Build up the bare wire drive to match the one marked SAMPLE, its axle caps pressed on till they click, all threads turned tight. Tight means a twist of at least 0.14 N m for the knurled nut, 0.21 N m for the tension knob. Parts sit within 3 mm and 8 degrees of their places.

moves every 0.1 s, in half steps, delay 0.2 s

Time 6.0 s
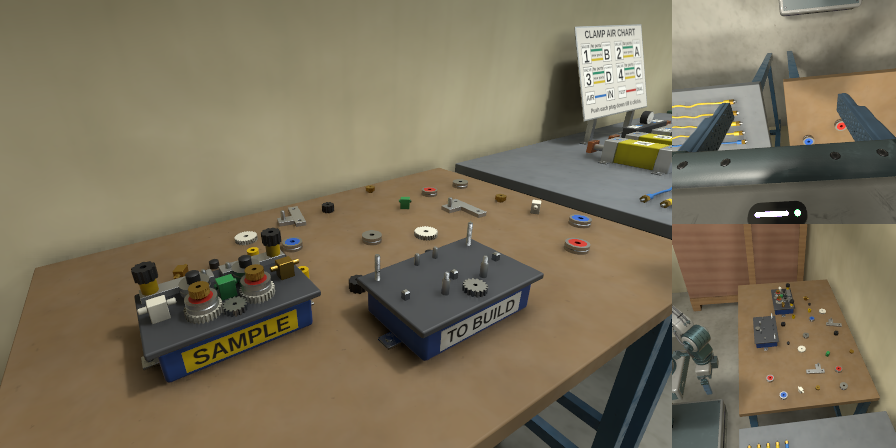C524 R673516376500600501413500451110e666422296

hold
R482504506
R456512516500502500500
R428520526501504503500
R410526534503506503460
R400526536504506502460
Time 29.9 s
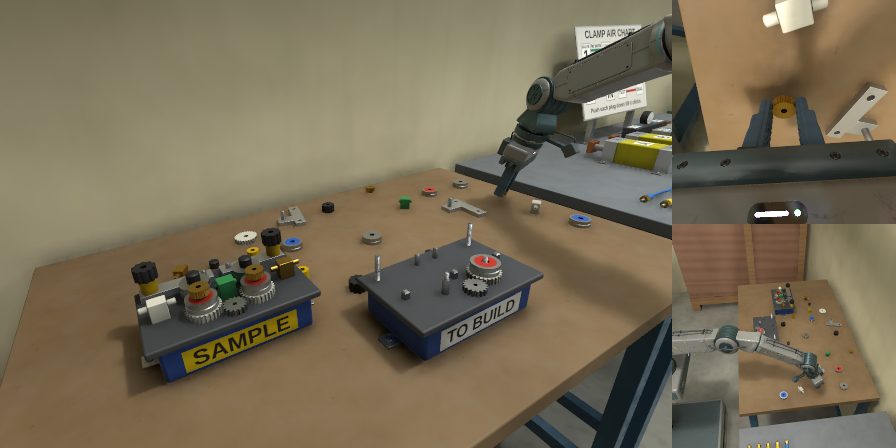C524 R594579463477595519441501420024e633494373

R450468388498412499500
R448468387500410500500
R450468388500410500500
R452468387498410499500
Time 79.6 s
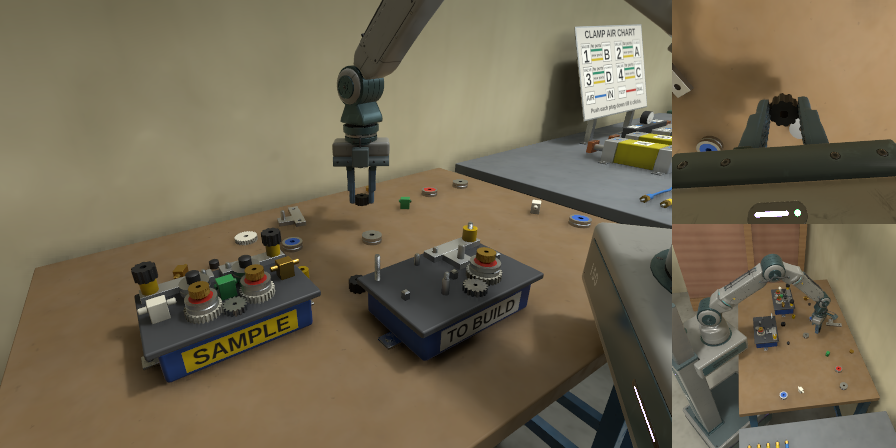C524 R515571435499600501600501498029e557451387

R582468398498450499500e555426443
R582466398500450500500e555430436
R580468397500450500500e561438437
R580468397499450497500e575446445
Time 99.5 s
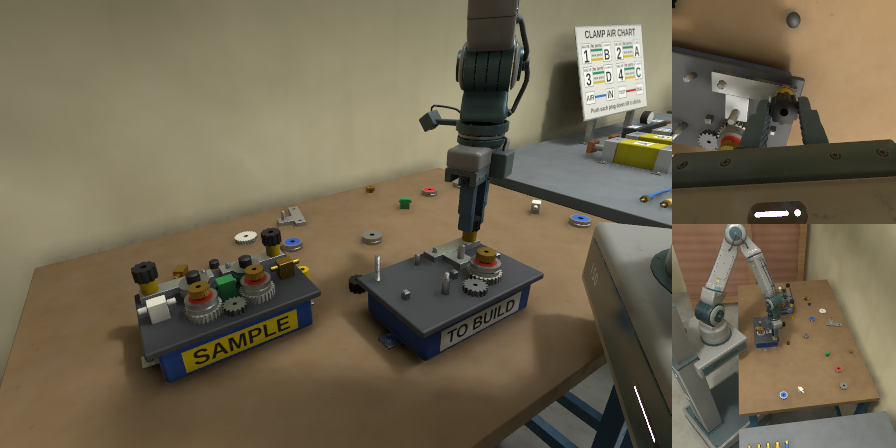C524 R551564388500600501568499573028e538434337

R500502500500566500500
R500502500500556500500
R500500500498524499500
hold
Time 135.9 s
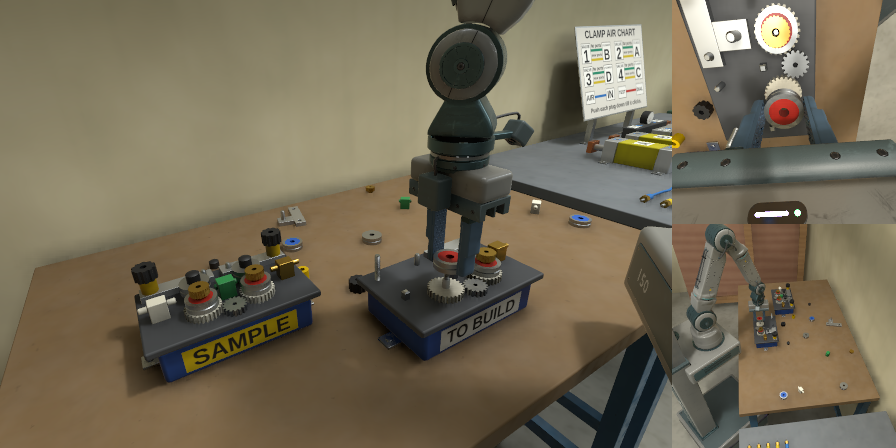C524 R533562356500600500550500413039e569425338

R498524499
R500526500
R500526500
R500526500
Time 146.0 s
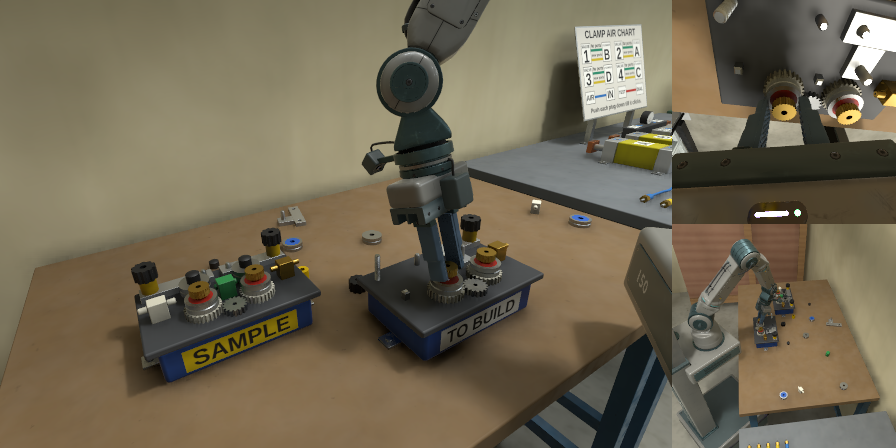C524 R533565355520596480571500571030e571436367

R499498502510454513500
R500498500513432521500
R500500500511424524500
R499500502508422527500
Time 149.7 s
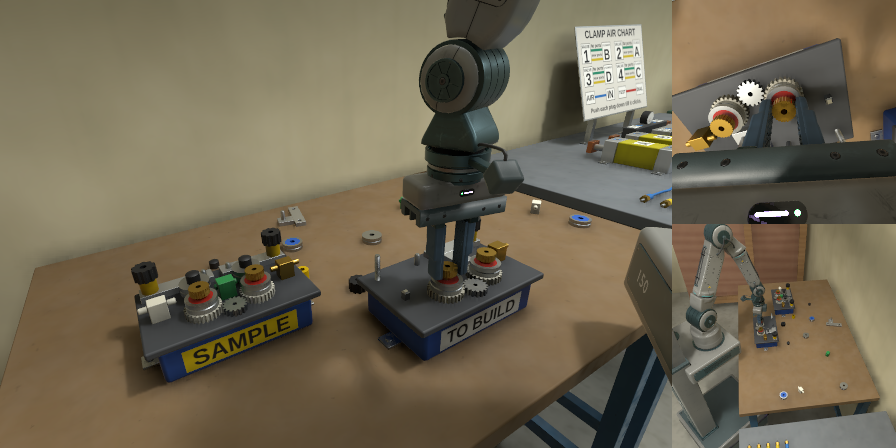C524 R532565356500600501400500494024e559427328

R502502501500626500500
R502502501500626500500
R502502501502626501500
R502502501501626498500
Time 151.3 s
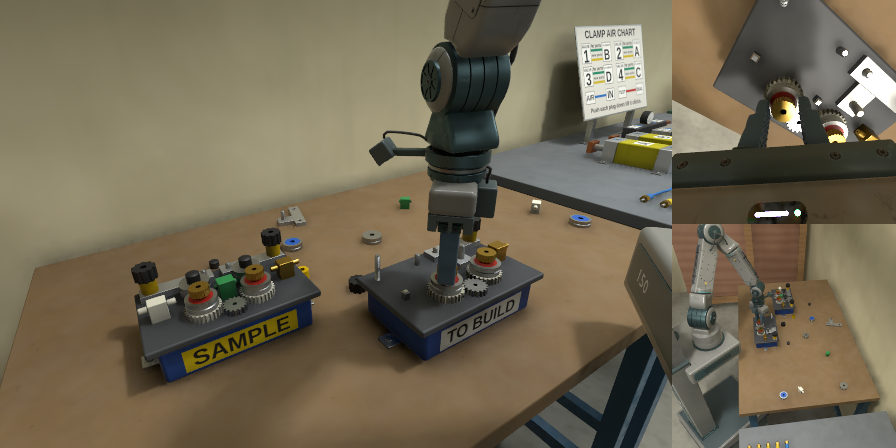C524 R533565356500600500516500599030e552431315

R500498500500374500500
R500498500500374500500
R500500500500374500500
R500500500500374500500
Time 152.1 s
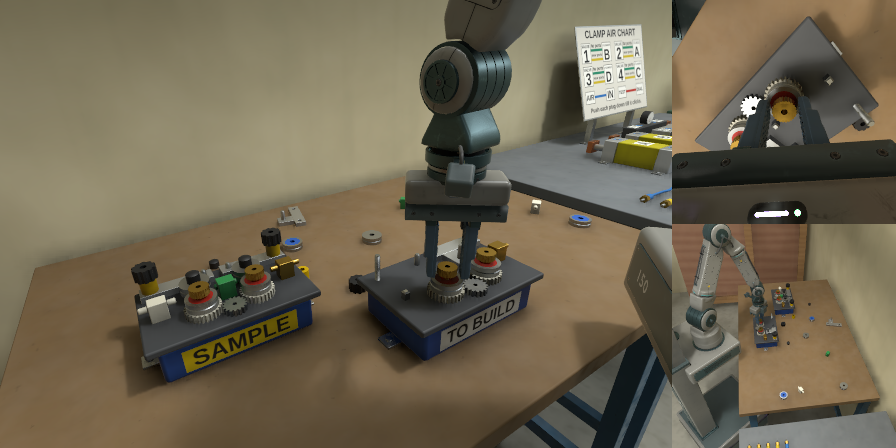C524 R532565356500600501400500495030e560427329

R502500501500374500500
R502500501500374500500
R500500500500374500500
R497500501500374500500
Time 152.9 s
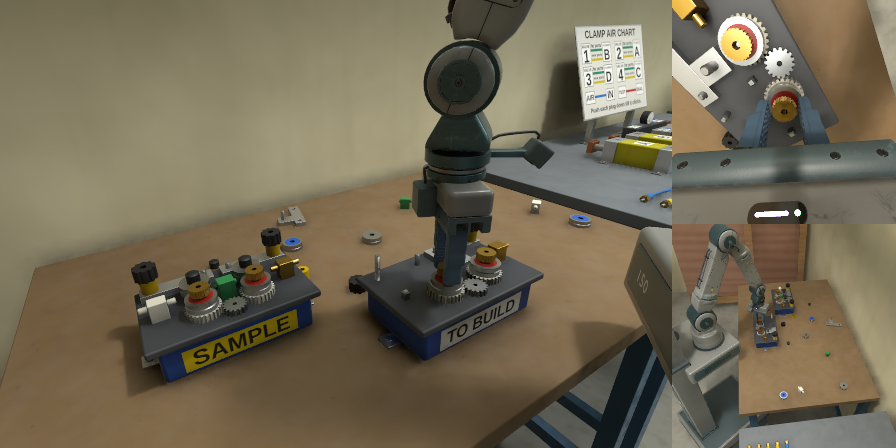C524 R532565356500600501526501404030e567426342

R500500500500374500500
R502500501500374500500
R502498501500374500500
R500498500500374500500
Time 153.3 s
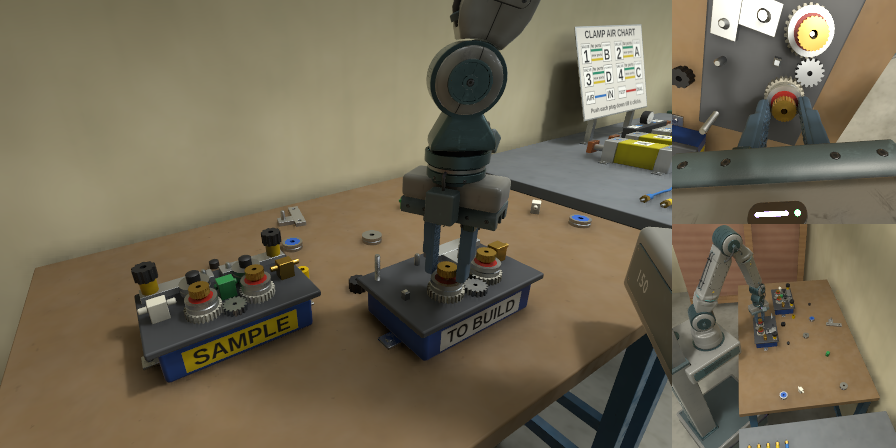C524 R532565356499600500592501460030e570427349

R500500500500374500500
R500502500500374500500
R500500500500374500500
R500500500500374500500
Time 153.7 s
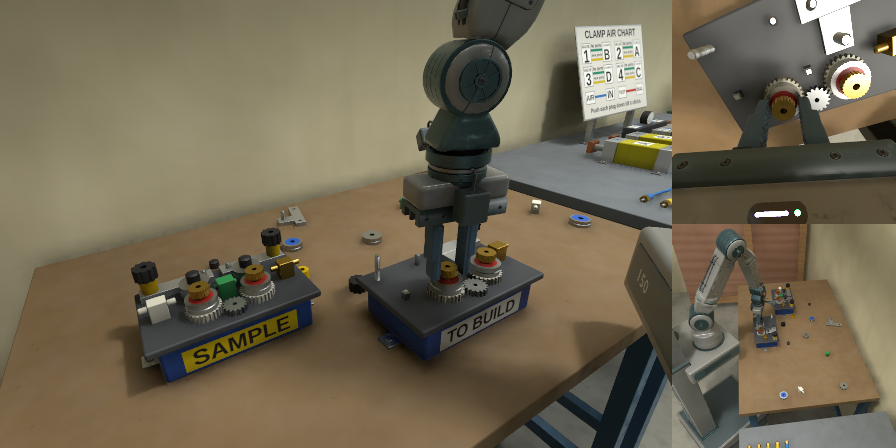C524 R532565356500600500589500546030e574429356

R500500500500374500500e520514539
R500500500498382499500
R500500500500422500500
R500500500500468500470
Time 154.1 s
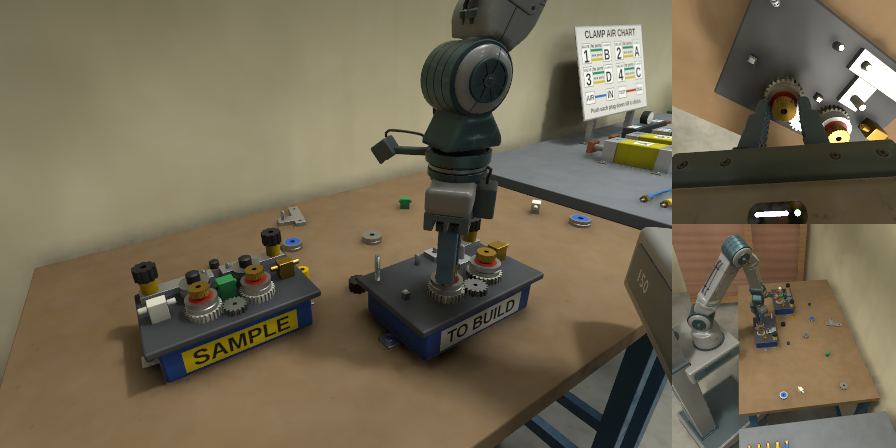C524 R532565355500600500520500598030e579432364

hold
hold
hold
hold
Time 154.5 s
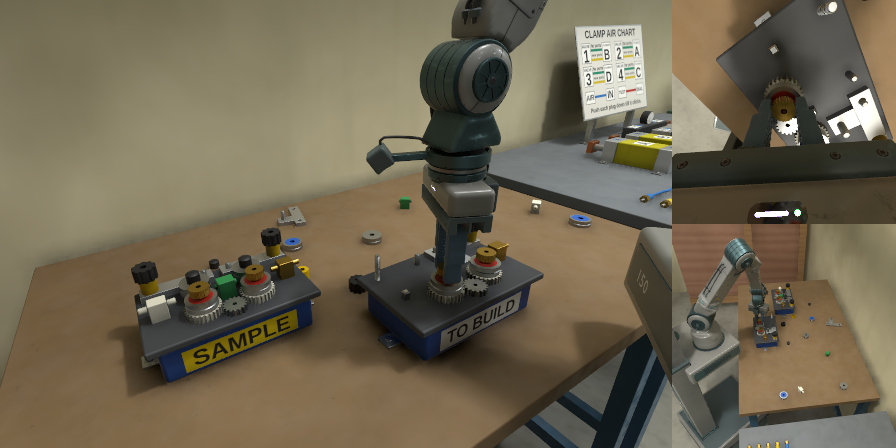C524 R532565356500600500496500600023e579433366

hold
R500500500500550500500
R500500500500600500500
R500500500500626500500
R500500500500626500500
R500500500500626500500
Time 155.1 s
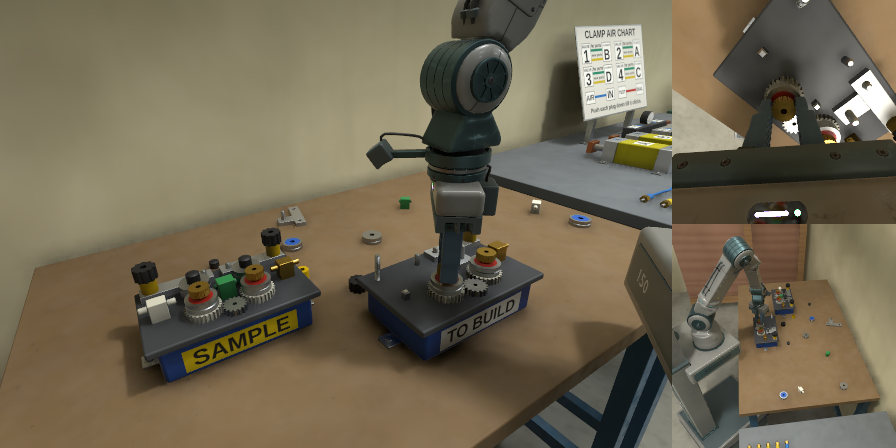C524 R532565355500600500539500592023e577430360

R500500500500626500500
R500500500500628500500
R500500500500628500500
R500500500500626500500
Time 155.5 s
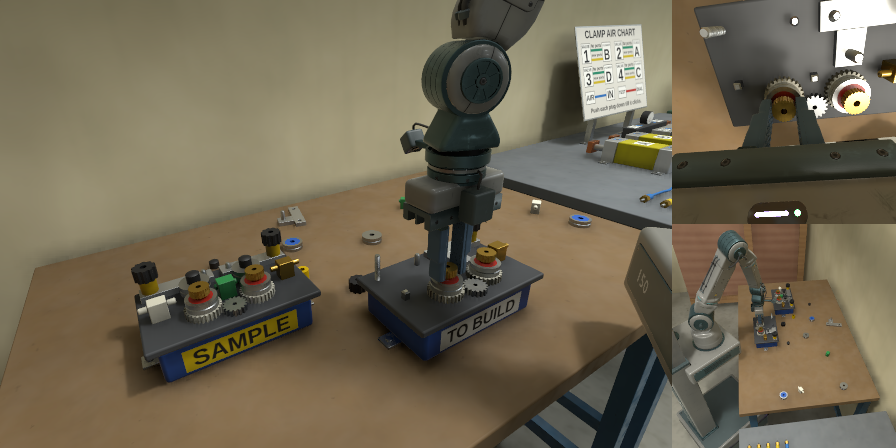C524 R532565356500600500596500528023e572428352

R502500501500626500500
R502500501500626500500
R502500501500626500500
R502500501500626500500
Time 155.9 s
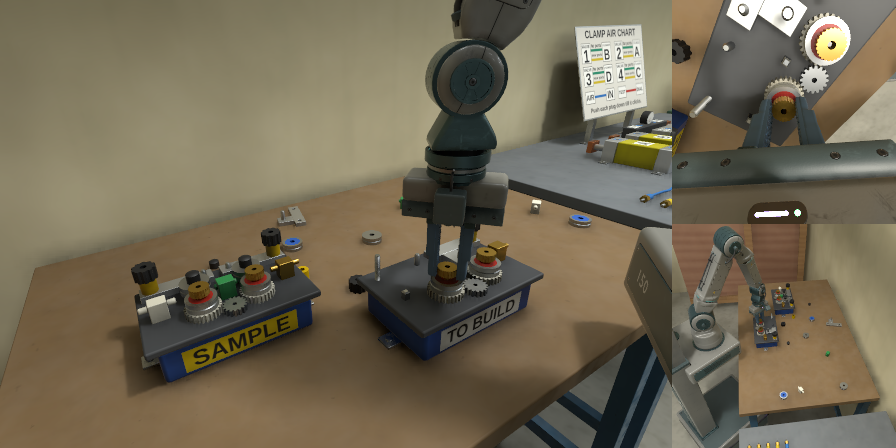C524 R532565356499600500581500442023e569427346

R502500501500626500500
R502500501501626498500
R502500501501628498500
R502500501500628500500
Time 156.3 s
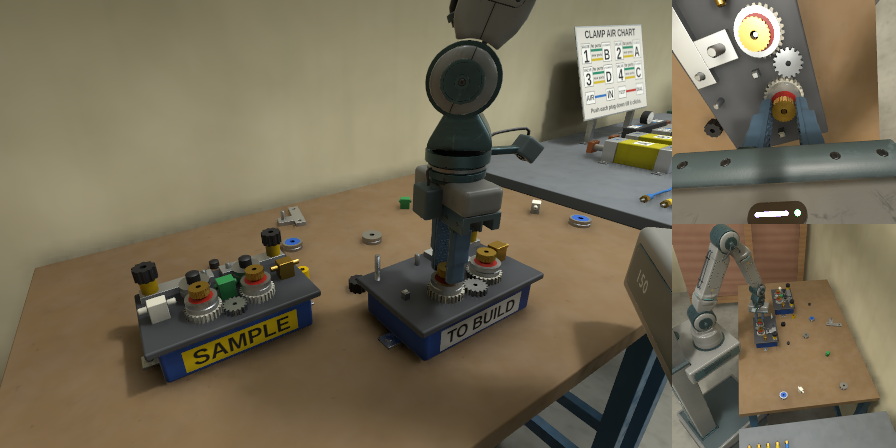C524 R532565356499600500506500400023e566426339

R502500501500626500500
R503500499500626500500
R503500499500626500500
R503500499500626500500
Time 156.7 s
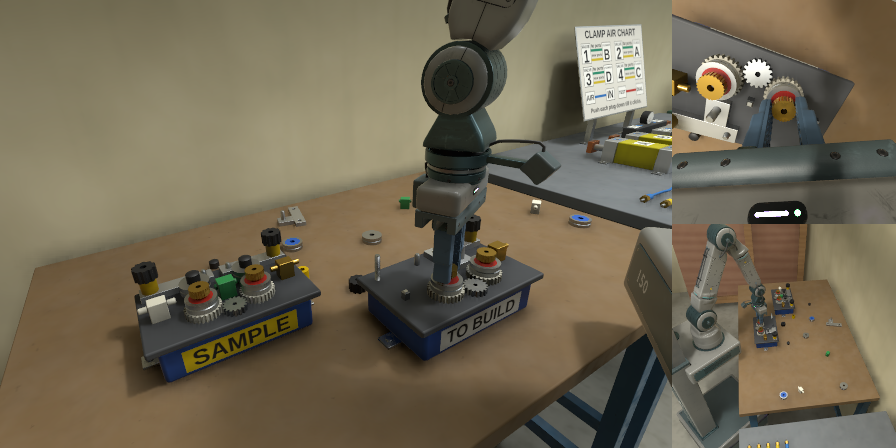C524 R532565356499600500426500433023e562426333

R503500499500626500500
R501500498500626500500e476508459
R501500498500626500500
R501500498500626500500
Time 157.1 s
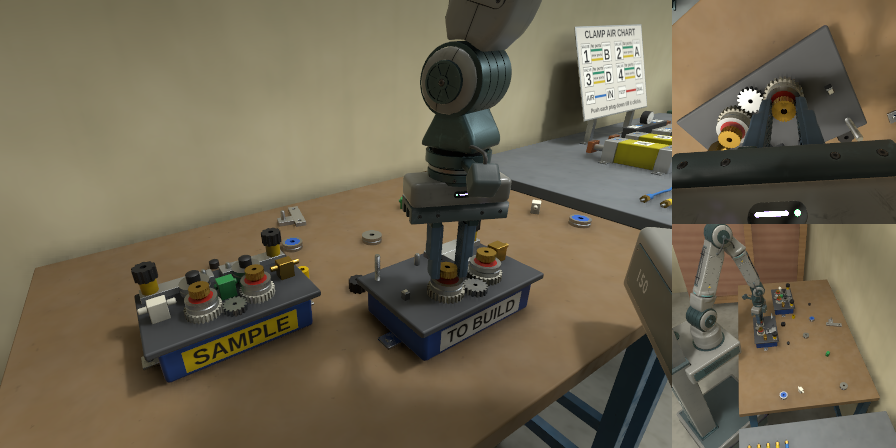C524 R532565356499600501401499516023e559427326

R501500498500626500500
R501500498500626500500
R500500500500626500500
R500500500500626500500
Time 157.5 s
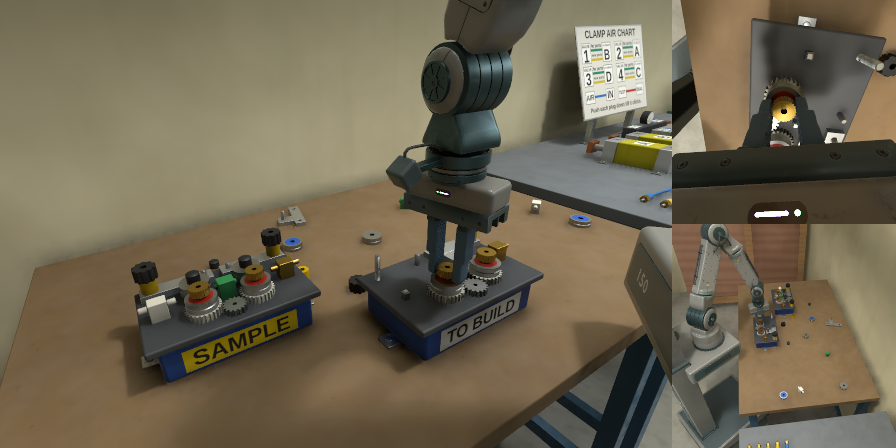C524 R533565356500600501450499587023e554429318

R500500500500618500500
R500500500500576500500
R500500500500532500510
R500500500500506500506
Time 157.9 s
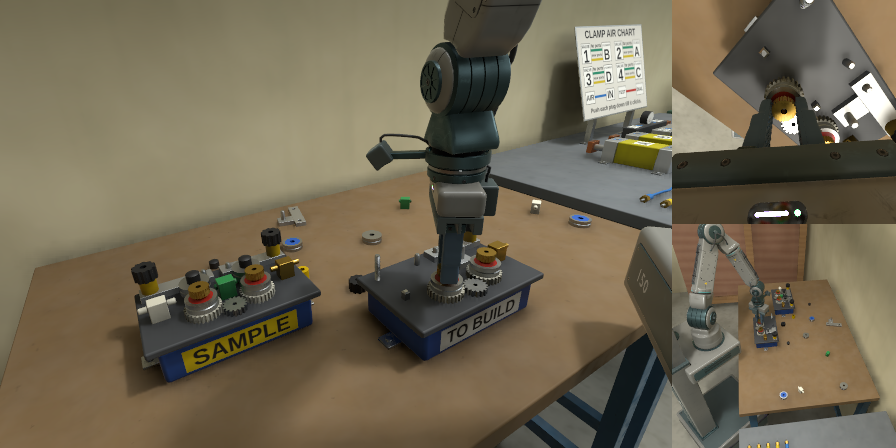C524 R533565356500600501532499595023e550432311

R500500500500492500500
R500500500500450500500
R500500500500404500500
R502500501500378500500
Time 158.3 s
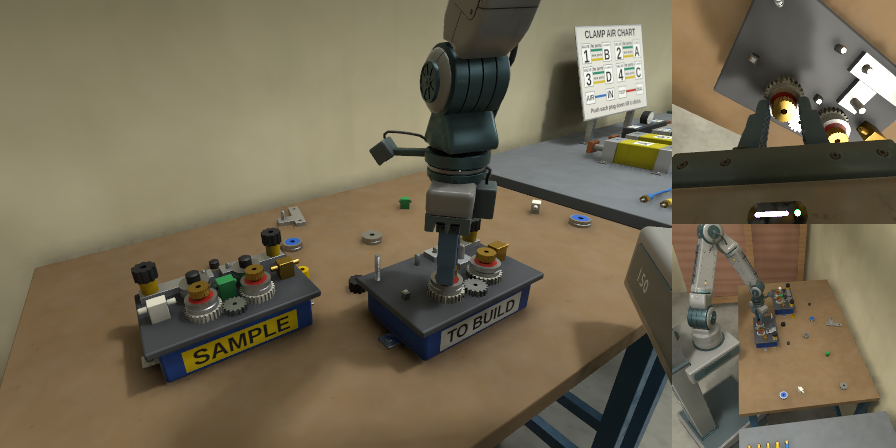C524 R532565356500600501533499594029e550432312

R502500501500372500500
R500500500500372500500
R500500500500374500500
R500500500498374499500
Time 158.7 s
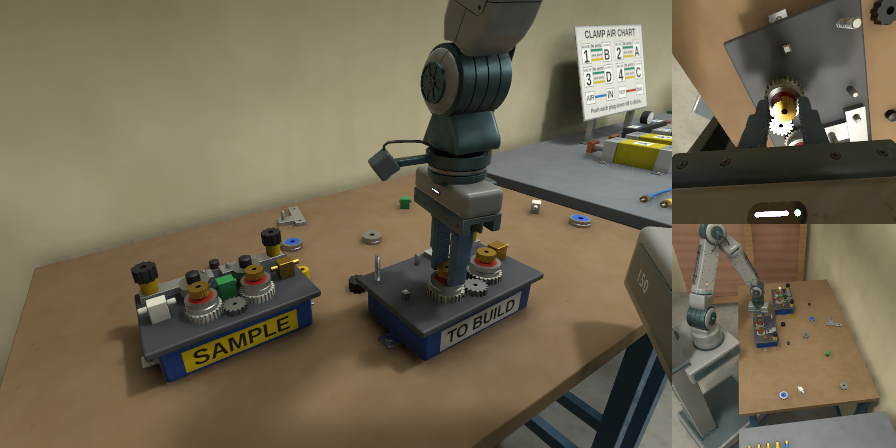C524 R533565356500600501451499587029e555429320

R500500500498374499500
R499498502500374500500
R500498500500374500500
R500500500500374500500
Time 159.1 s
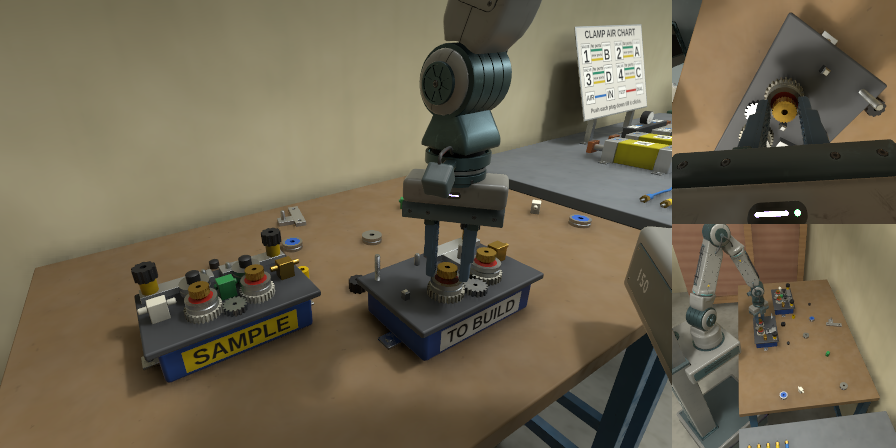C524 R532565356500600501401500517029e559427328

R500500500500374500500
R500500500500374500500
R500500500500374500500
R500500500498374499500
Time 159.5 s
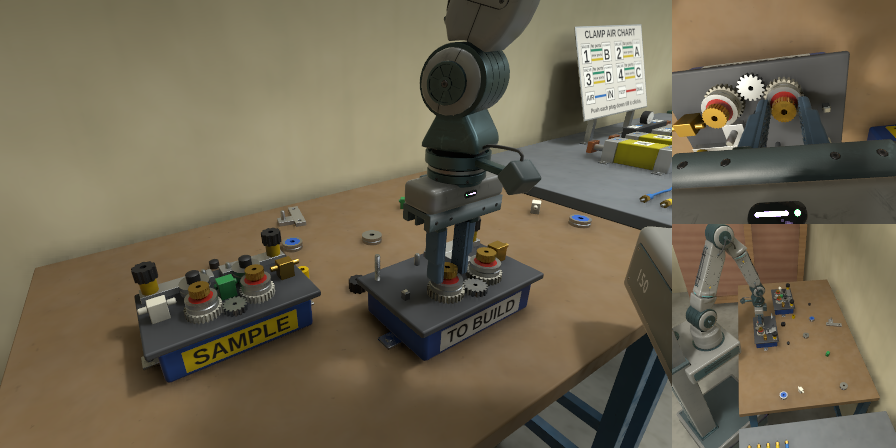C524 R532565356500600501425500434029e562426334

R500500500498374499500
R500500500500374500500
R500500500500374500500
R501500498500374500500
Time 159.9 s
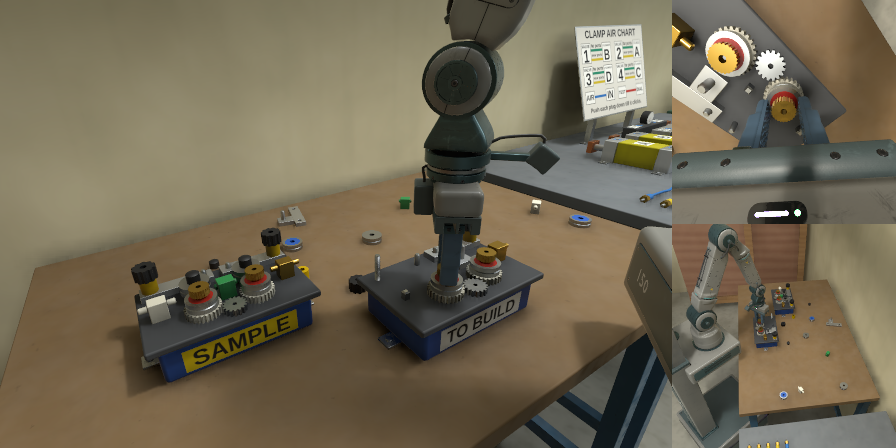C524 R532565356500600500504500400029e566426341

R500500500500374500500
R500500500500374500500
R500500500500374500500
R500500500500374500500
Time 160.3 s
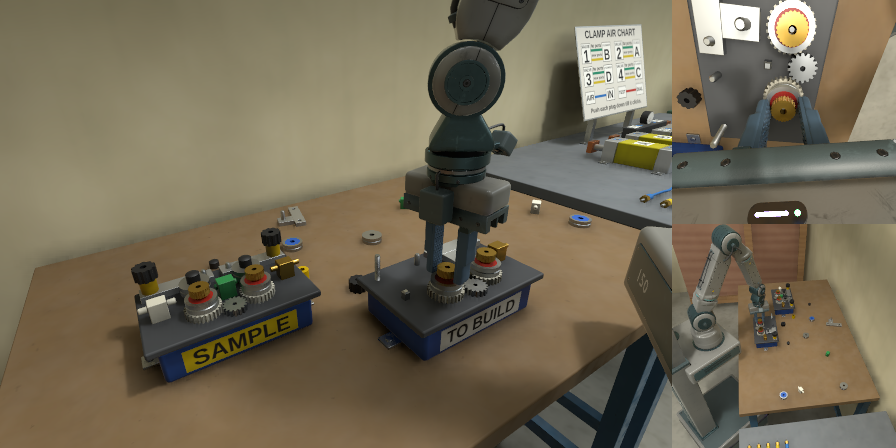C524 R532565356500600500581500441029e569427347

R500500500500374500500
R500500500500374500500
R502500501500374500500
R500500500497374501500
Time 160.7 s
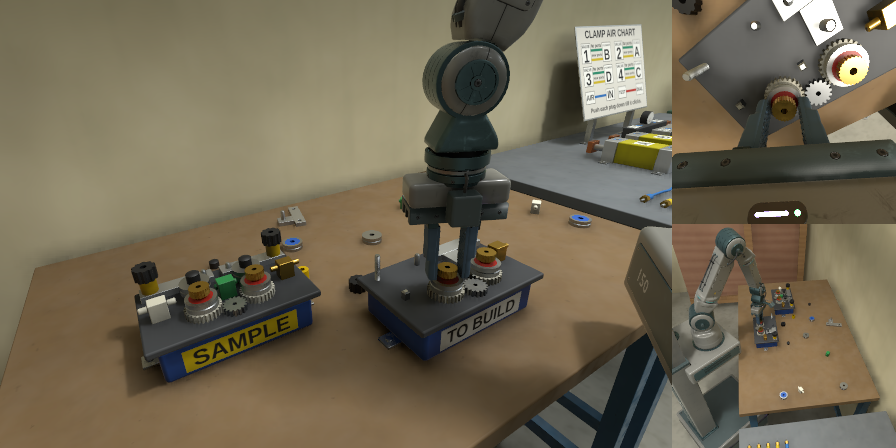C524 R532565355500600500597500526029e573428354

R500500500498372499500
R499500502500372500500
R500500500500382500500
R501500498499424502500
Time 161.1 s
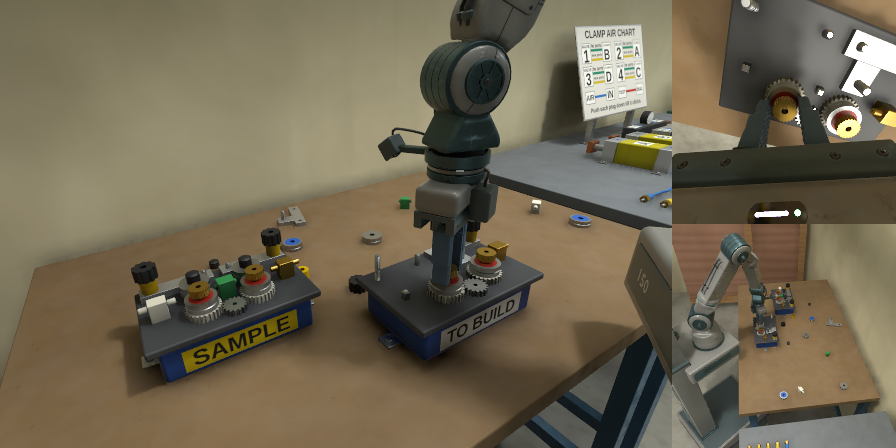C524 R532565355500600500540500592029e577431363

R500500500499470502470
hold
hold
hold
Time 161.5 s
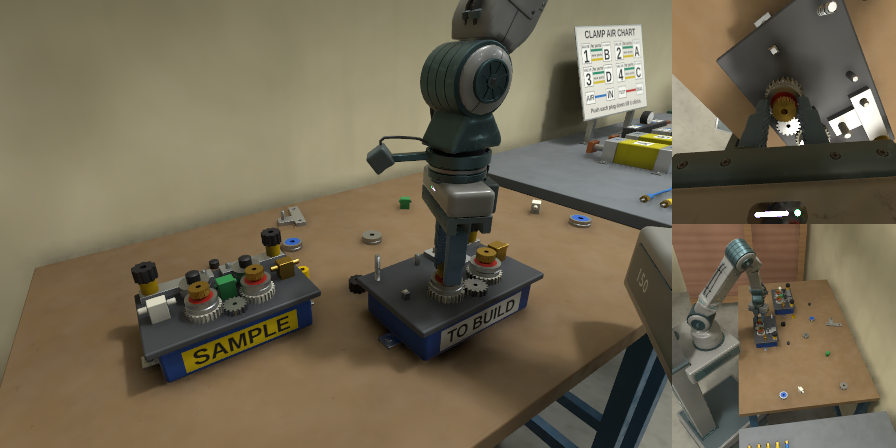C524 R532565355499600500496500600024e579433366

hold
hold
R500500500500548500500
R501500498500598500500
R501500498501624498500
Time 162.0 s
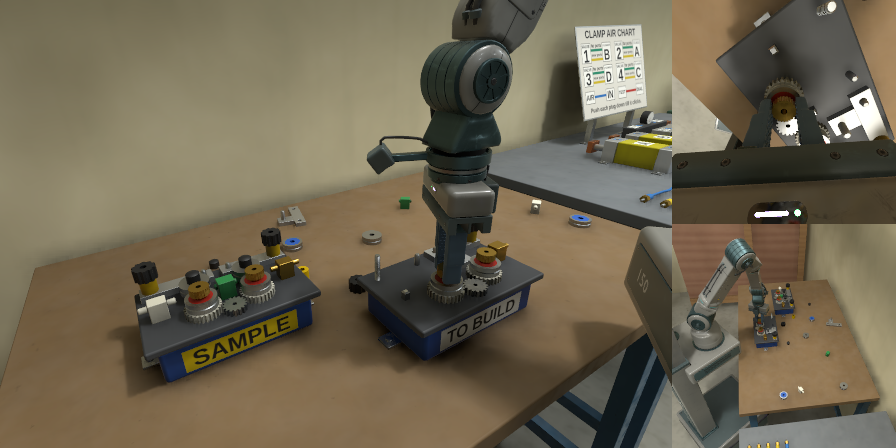C524 R532565356499600500507500600024e579432365

R501500498500624500500
R500500500500624500500
R500500500500626500500
R501500498498626499500
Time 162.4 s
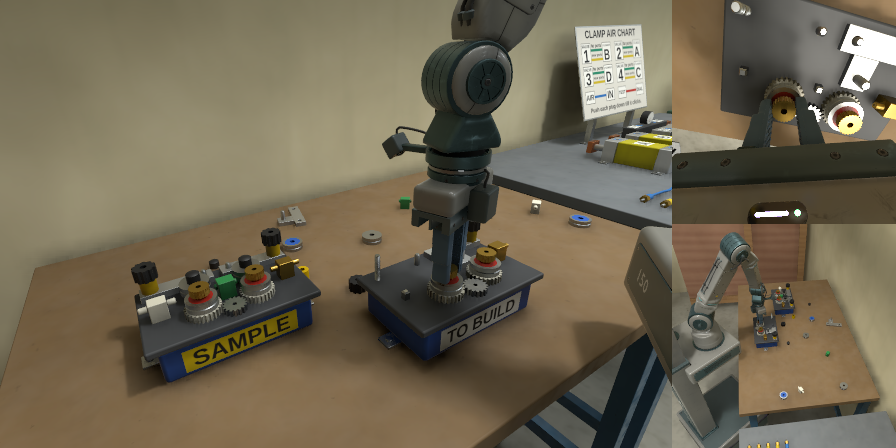C524 R532565356499600500581501559024e574429357

R501500498500624500500
R501500498500624500500
R500500500500624500500
R501500498498626499500
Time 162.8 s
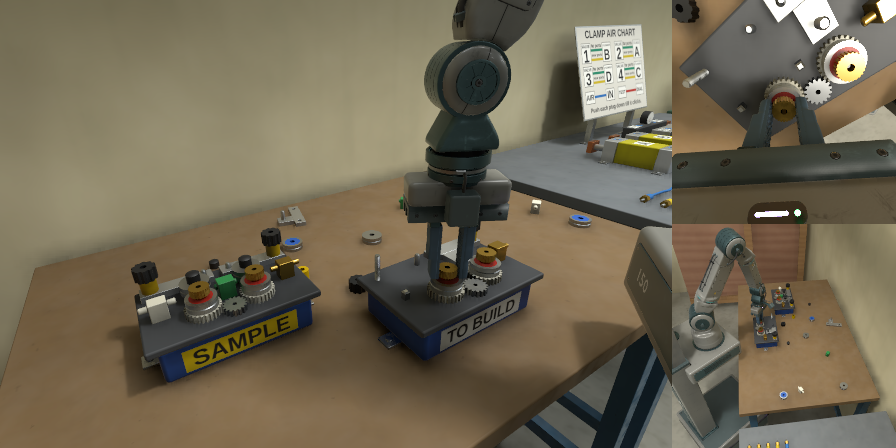C524 R532565356499600500597501475024e570427349

R501500498498626499500
R501500498500624500500
R501500498500624500500
R501500498498624499500
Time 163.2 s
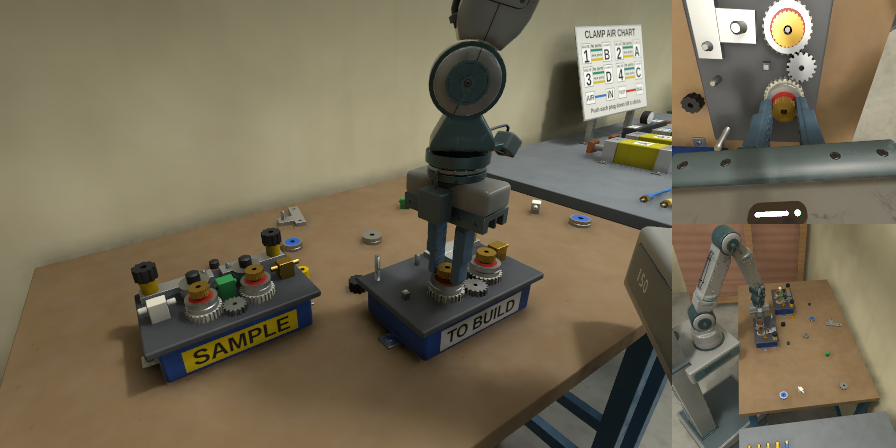C524 R532565356499600501542501409024e567426343

R501500498498624499500
R501500498498624499500
R501500498500624500500
R501500498500624500500
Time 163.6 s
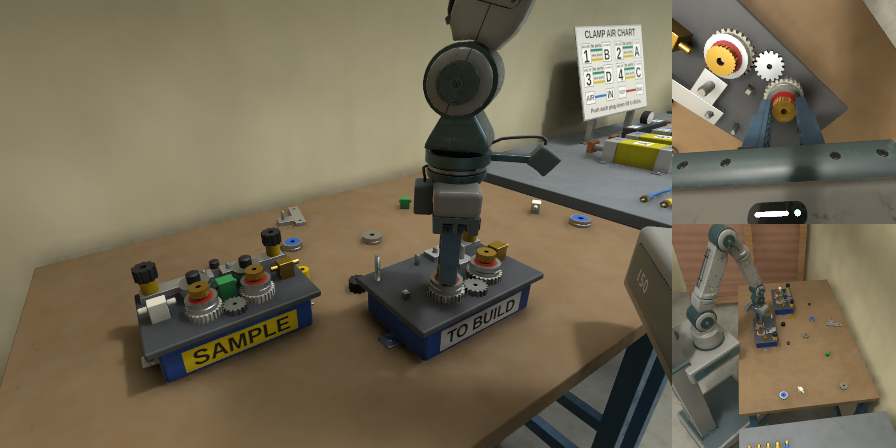C524 R532565356499600501457500410024e564426337

R501500498500624500500
R501500498498626499500
R501500498498626499500
R501500498500624500500
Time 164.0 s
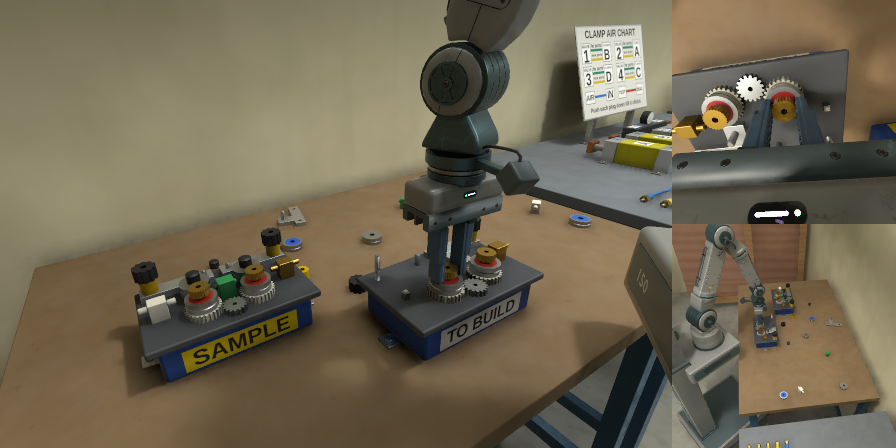C524 R532565356500600501403500475024e560427330

R501500498500624500500e480508459
R501500498500624500500
R501500498500624500500
R502500501500626500500
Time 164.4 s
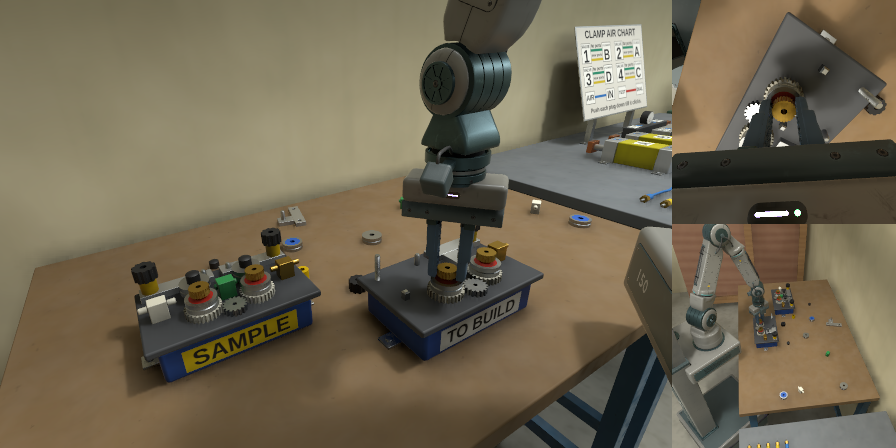C524 R532565356500600501419499559024e557428323

R502500501500618500500
R502500501500576500500
R502500501500532500500
hold
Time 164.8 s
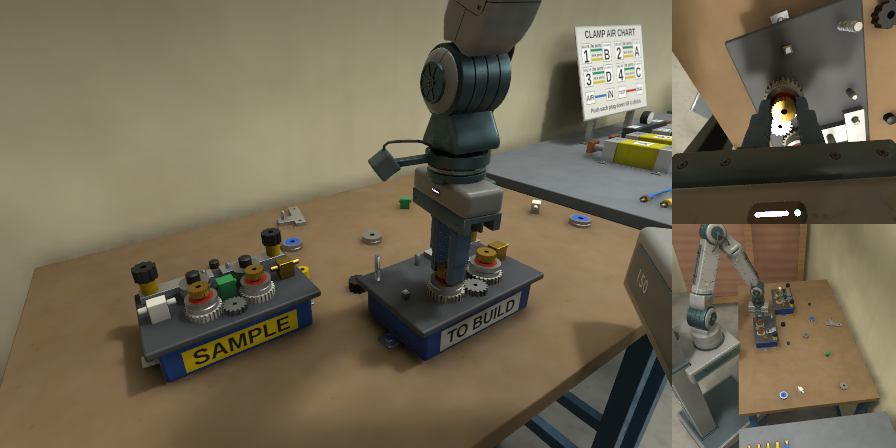C524 R532565356500600501481499598025e553430316

hold
R502500501501542498500
R502500501501578498500
R500500500500566500500
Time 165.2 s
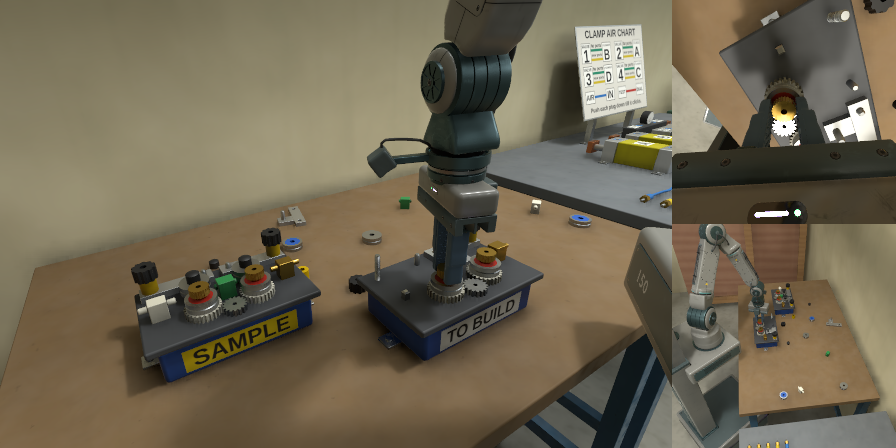C524 R533565356500600500502500600024e552431315

hold
R500500500500506500500
hold
hold
